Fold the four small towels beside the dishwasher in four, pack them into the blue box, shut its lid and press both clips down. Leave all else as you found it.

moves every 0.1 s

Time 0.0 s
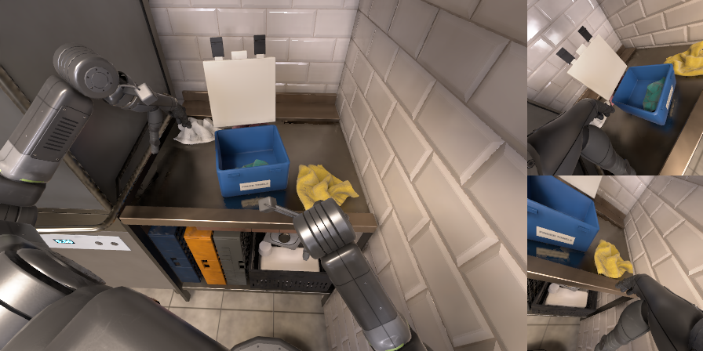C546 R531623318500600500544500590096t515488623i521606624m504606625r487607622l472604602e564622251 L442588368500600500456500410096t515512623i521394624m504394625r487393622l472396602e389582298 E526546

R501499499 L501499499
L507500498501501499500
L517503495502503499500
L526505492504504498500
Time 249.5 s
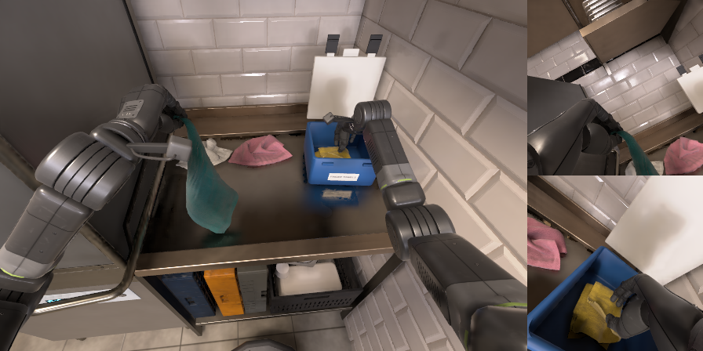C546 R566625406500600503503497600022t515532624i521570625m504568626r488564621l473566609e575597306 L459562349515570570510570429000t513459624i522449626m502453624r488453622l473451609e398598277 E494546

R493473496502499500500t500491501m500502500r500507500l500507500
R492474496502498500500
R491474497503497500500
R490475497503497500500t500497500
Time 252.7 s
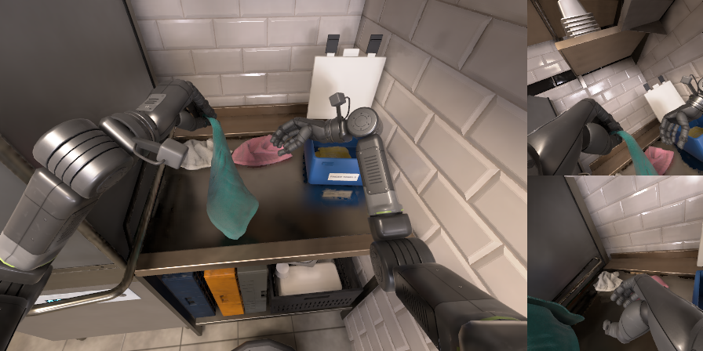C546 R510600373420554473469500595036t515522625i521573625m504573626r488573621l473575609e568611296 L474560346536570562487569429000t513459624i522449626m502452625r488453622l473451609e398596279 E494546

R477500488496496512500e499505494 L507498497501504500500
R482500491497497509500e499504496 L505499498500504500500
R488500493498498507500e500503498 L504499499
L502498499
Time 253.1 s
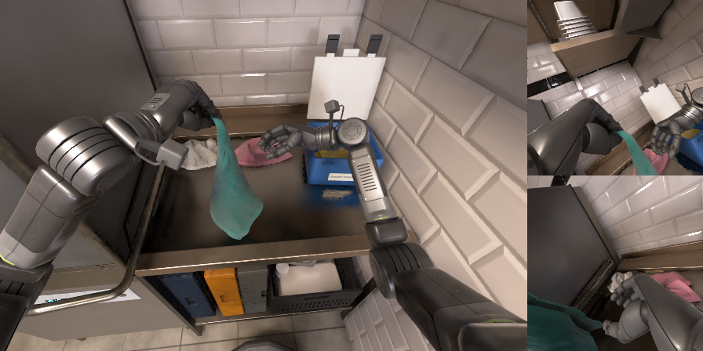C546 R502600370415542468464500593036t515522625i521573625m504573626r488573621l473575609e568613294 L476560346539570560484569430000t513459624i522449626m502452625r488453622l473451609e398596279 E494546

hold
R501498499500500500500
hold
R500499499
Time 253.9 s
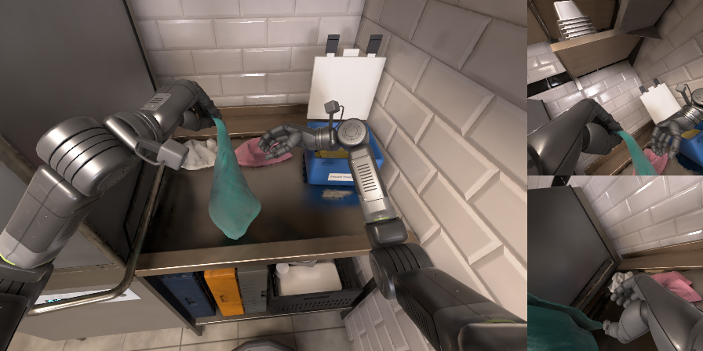C546 R502600370415542468465500593036t515522625i521573625m504573626r488573621l473575609e568613294 L476560346539570560484569430000t513459624i522449626m502452625r488453622l473451609e398596279 E494546

hold
hold
hold
hold
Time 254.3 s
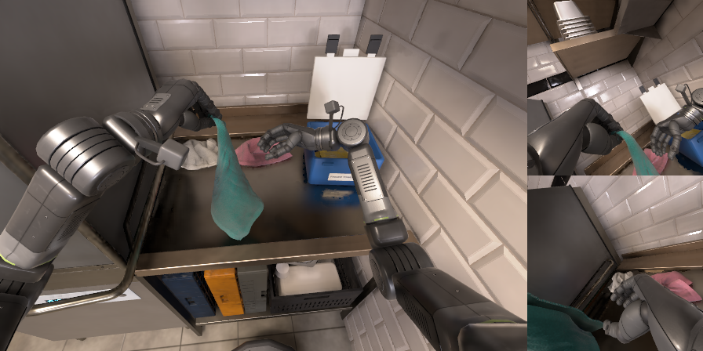C546 R502599370415542468465500593036t515522625i521573625m504573626r488573621l473575609e568613294 L476560346539570560484569430000t513459624i522449626m502452625r488453622l473451609e398596279 E494546

hold
hold
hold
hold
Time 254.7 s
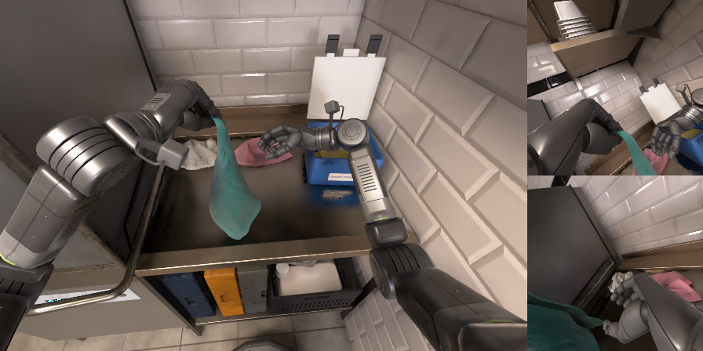C546 R502599370415542468465500593036t515522625i521573625m504573626r488573621l473575609e568613294 L476560346539570560484569430000t513459624i522449626m502452625r488453622l473451609e398596279 E494546

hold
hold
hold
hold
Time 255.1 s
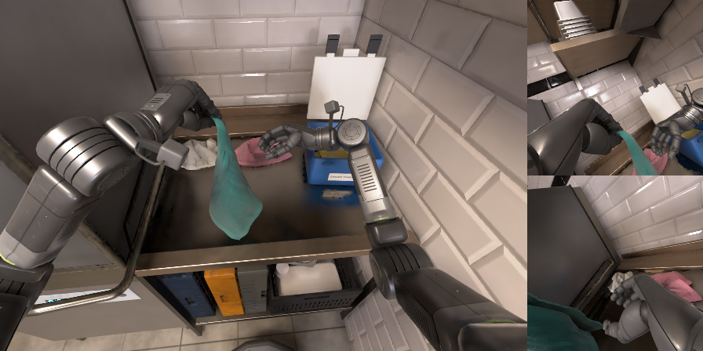C546 R502599370415542468465500593036t515522625i521573625m504573626r488573621l473575609e568613294 L476560346539570560484569430000t513459624i522449626m502452625r488453622l473451609e398596279 E494546

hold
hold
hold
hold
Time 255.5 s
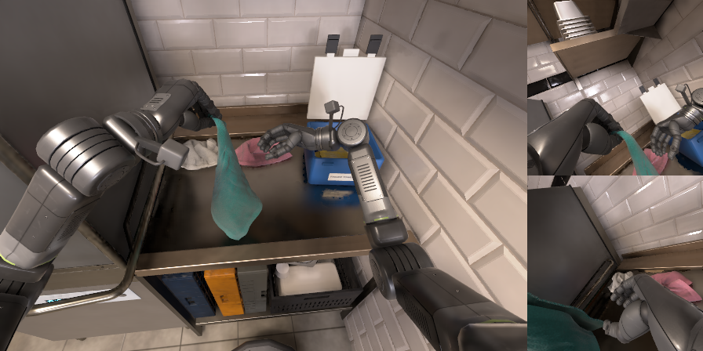C546 R502599370415542468465500593036t515522625i521573625m504573626r488573621l473575609e568613294 L476560346539570560484569430000t513459624i522449626m502452625r488453622l473451609e398596279 E494546

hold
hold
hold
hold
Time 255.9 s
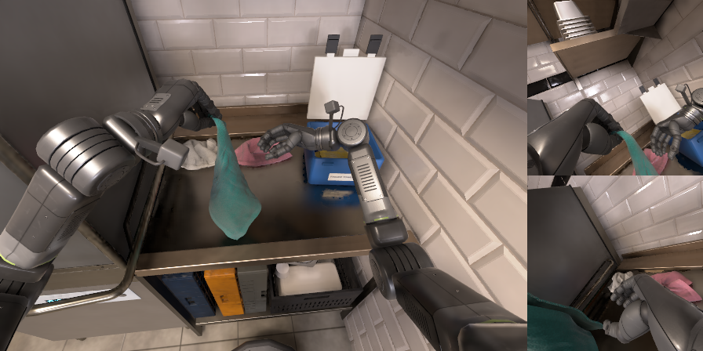C546 R502599370415542468465500593036t515522625i521573625m504573626r488573621l473575609e568613294 L476560346539570560484569430000t513459624i522449626m502452625r488453622l473451609e398596279 E494546

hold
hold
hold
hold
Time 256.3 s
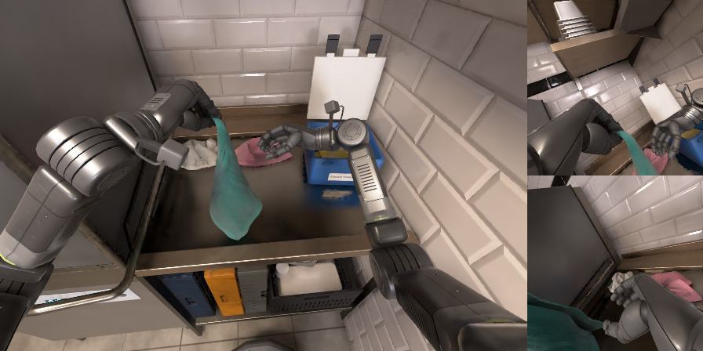C546 R502599370415542468465500593036t515522625i521573625m504573626r488573621l473575609e568613294 L476560346539570560484569430000t513459624i522449626m502452625r488453622l473451609e398596279 E494546

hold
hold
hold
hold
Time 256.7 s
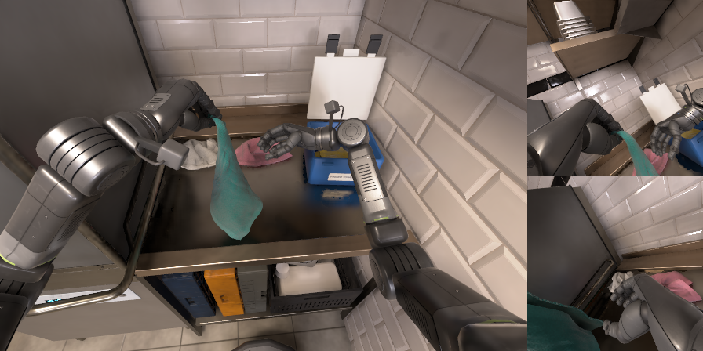C546 R502599370415542468465500593036t515522625i521573625m504573626r488573621l473575609e568613294 L476560346539570560484569430000t513459624i522449626m502452625r488453622l473451609e398596279 E494546

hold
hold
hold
R499499499500499500500t500502500i500499500m500499500
R495503497500498500500t500504500r500498500l500498500
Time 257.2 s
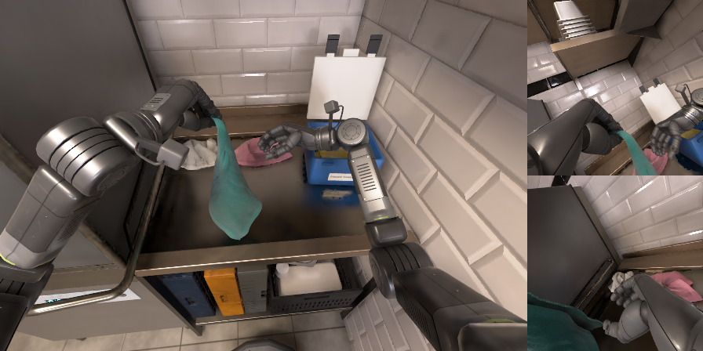C546 R502600370416542467464500593035t515522625i521572625m504572626r488573621l473575609e568613294 L476560346539570560484569430000t513459624i522449626m502452625r488453622l473451609e398596279 E494546

R490508496500496500500t501508498i500496499m500497499
R485513495500494500500t501500500i500498500m500498500e496498503
R481515494500492500500t500498500m500499500e500496505
R480517494500492500500e500495506
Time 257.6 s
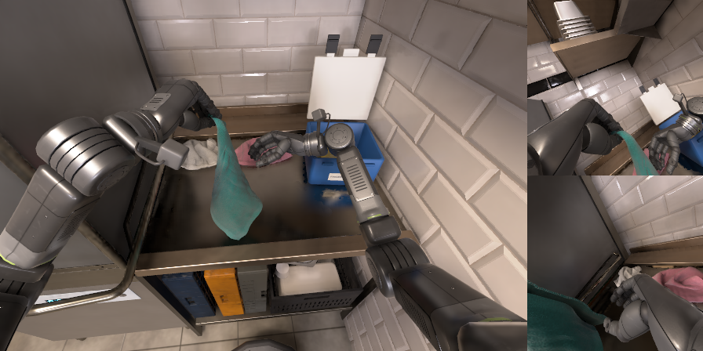C546 R495606367419542458454500589031t515524624i521570625m504570625r488571621l473573609e567612295 L476560346539570560484569430000t513459624i522449626m502452625r488453622l473451609e398596279 E494546

R481516494500493500500e499494506
R481515492500494500500e499495504
R481514490500495500500e499498502
R480513489e497503498
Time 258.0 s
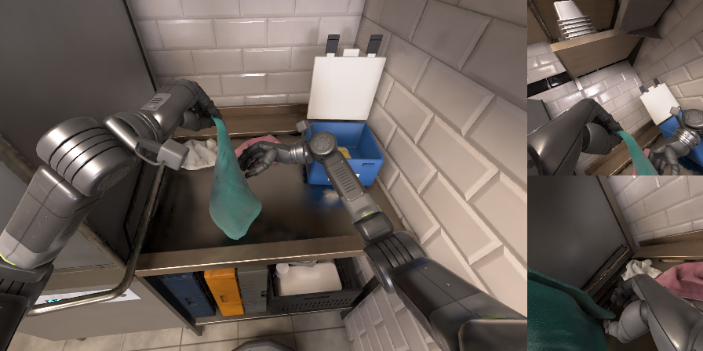C546 R486613364423542452447500585032t515524624i521570625m504570625r488571621l473573609e566610297 L476560346539570560484569430000t513459624i522449626m502452625r488453622l473451609e398596279 E494546

R480511488e498505496
R485507489e500503496
R491504492e502501498
R496502496
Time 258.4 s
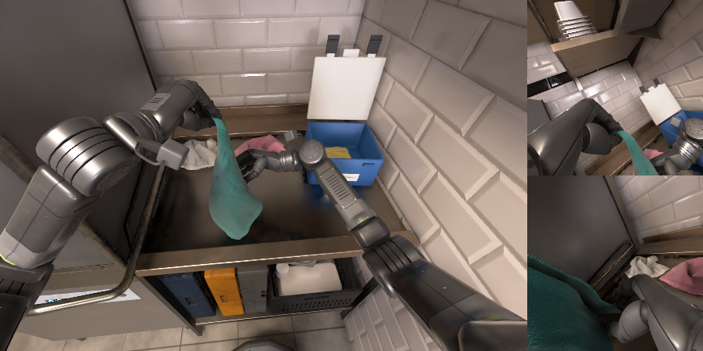C546 R480617360423542452447500585032t515524624i521570625m504570625r488571621l473573609e566612295 L476560346539570560484569430000t513459624i522449626m502452625r488453622l473451609e398596279 E494546

hold
hold
hold
hold
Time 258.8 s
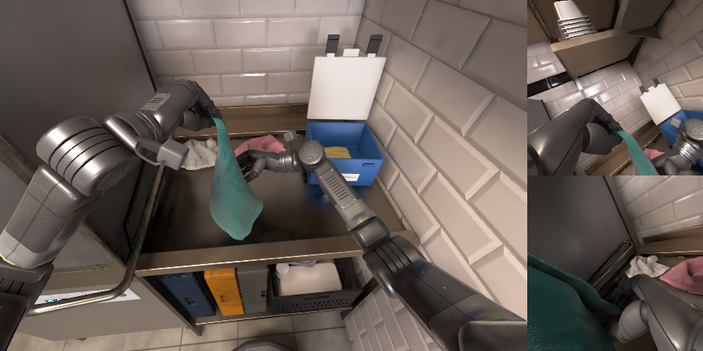C546 R480617360423542452447500585032t515524624i521570625m504570625r488571621l473573609e566612295 L476560346539570560484569430000t513459624i522449626m502452625r488453622l473451609e398596279 E494546

hold
hold
hold
hold
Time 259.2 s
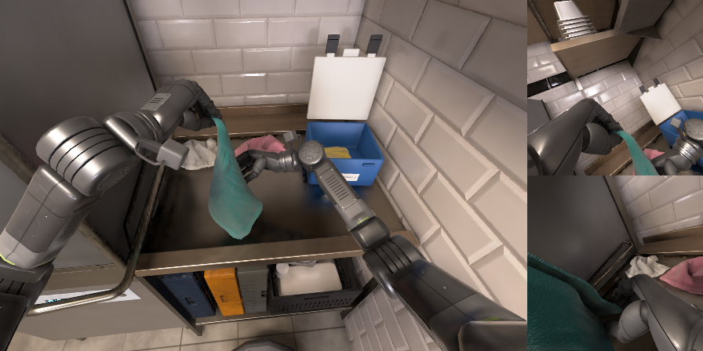C546 R480617360423542452447500585032t515524624i521570625m504570625r488571621l473573609e566612295 L476560346539570560484569430000t513459624i522449626m502452625r488453622l473451609e398596279 E494546

hold
hold
hold
hold
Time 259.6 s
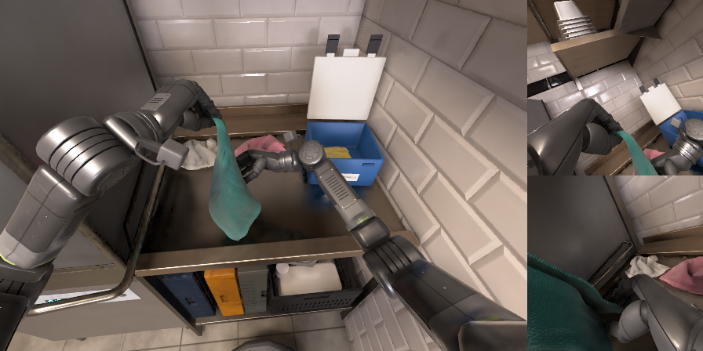C546 R480617360423542452447500585032t515524624i521570625m504570625r488571621l473573609e566612295 L476560346539570560484569430000t513459624i522449626m502452625r488453622l473451609e398596279 E494546

hold
hold
R499500499t500504500i500495500m500495500r500496500l500495500
R497500500
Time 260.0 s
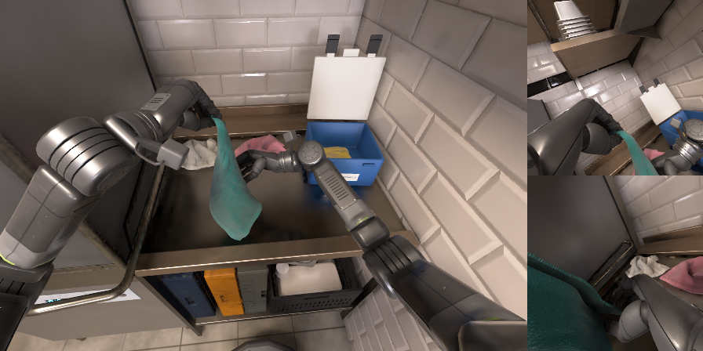C546 R480617360423542452447501585028t515525624i521568625m504568626r488569621l473570609e566612295 L476560346539570560484569430000t513459624i522449626m502452625r488453622l473451609e398596279 E494546

Rt500504500i500495500m500495500r500496500l500495500
Rt500504500i500495500m500494500r500496500l500495500
Rt500504500i500495500m500495500r500496500l500495500
Rt500504500i500495500m500494500r500496500l500495500
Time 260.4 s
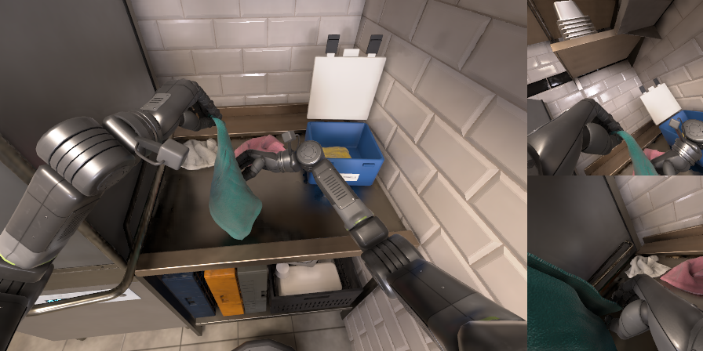C546 R479617361423542452447500585017t515530624i521562625m504561626r488564621l473564609e566612295 L476560346539570560484569430000t513459624i522449626m502452625r488453622l473451609e398596279 E494546

Rt500504500i500495500m500494500r500496500l500495500
Rt500504500i500495500m500494500r500496500l500495500
Rt500504500i500494500m500494500r500496500l500495500
Rt500504500i500494500m500494500r500496500l500495500
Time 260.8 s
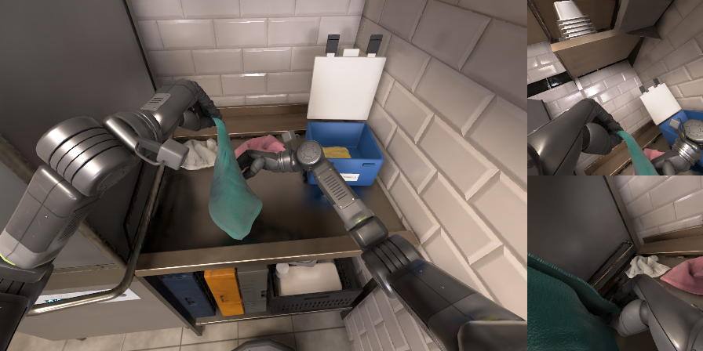C546 R480617361423542452447500585005t515535624i521555626m504554626r488559621l473558609e566612295 L476560346539570560484569430000t513459624i522449626m502452625r488453622l473451609e398596279 E494546

Rt500504500i500494500m500494500r500496500l500495500
Rt499504500i500494499m500494499r500496500l500495500
Rt499505500i500493498m500495499r500496500l500495500
Rt500506499r500496500l500495500
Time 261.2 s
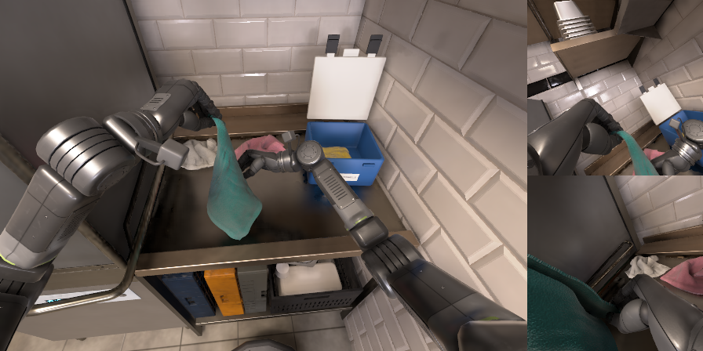C546 R480617361423542452447500585000t515536625i521552626m504549626r488555621l473552609e566612295 L476560346539570560484569430000t513459624i522449626m502452625r488453622l473451609e398596279 E494546

Rt501510497i500494498r500493500
Rt502524490i499486494m501493496r500493500
Rt504536482i497479490m501489494
Rt505538480i496478489
